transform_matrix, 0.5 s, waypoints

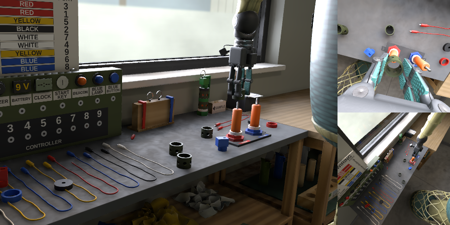R 534 -426 188, 0 0 -100, -21 -98 0, 39. Base. Camera 5 784 423, 54 -80 -24, -82 -57 5
matrix: 0.978 -0.209 0.005 0.534 -0.209 -0.978 -0.001 -0.426 0.005 0.000 -1.000 0.188; gripper: 0.039
base: 0.000 0.000 0.000

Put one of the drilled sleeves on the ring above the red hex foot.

matrix: 0.978 -0.208 0.005 0.532 -0.208 -0.978 -0.004 -0.427 0.006 0.003 -1.000 0.120; gripper: 0.000
